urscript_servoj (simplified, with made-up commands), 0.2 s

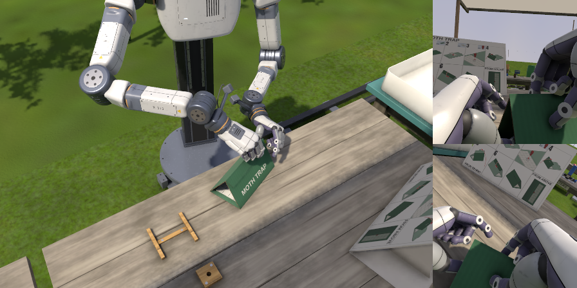R joints 61 26 -74 90 62 -44 23, 579 51 81, -5 30 -95, 73 66 17, 17, tips 15 24 125, 15 69 125, 6 43 74, -10 40 66, -21 39 60. L joints -1 13 -32 105 -69 -39 120, 571 104 52, 82 -33 -46, -56 -58 -59, 28, tips 15 -17 124, 15 -77 125, 6 -44 74, -10 -41 66, -22 -40 59. Torso joints 685. Base. Camera 1267 -221 923, -66 15 -74, 23 97 -1
right: servoj([1.0669, 0.4507, -1.2894, 1.5780, 1.0762, -0.7614, 0.3991])
right: rq_move(210)
right: set_thumb([0.015, 0.024, 0.125])
right: set_index([0.015, 0.069, 0.125])
right: set_middle([0.006, 0.043, 0.074])
right: set_ring([-0.010, 0.040, 0.066])
right: set_little([-0.021, 0.039, 0.060])
left: servoj([-0.0123, 0.2326, -0.5528, 1.8262, -1.2102, -0.6886, 2.0883])
left: rq_move(180)
left: set_thumb([0.015, -0.017, 0.124])
left: set_index([0.015, -0.077, 0.125])
left: set_middle([0.006, -0.044, 0.074])
left: set_ring([-0.010, -0.041, 0.066])
left: set_little([-0.022, -0.040, 0.059])
set_torso([0.685])
set_base([0.000, 0.000, 0.0000])

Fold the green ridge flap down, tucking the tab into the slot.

right: servoj([1.0619, 0.4502, -1.2912, 1.5737, 1.0760, -0.7560, 0.3953])
right: rq_move(216)
right: set_thumb([0.015, 0.024, 0.124])
right: set_index([0.015, 0.066, 0.125])
right: set_middle([0.006, 0.043, 0.075])
right: set_little([-0.021, 0.039, 0.059])
left: servoj([-0.0575, 0.2761, -0.5301, 1.8813, -1.1954, -0.6804, 2.0914])
left: set_thumb([0.016, -0.017, 0.124])
left: set_ring([-0.010, -0.040, 0.066])
left: set_little([-0.021, -0.040, 0.059])
set_base([0.000, 0.000, 0.0001])
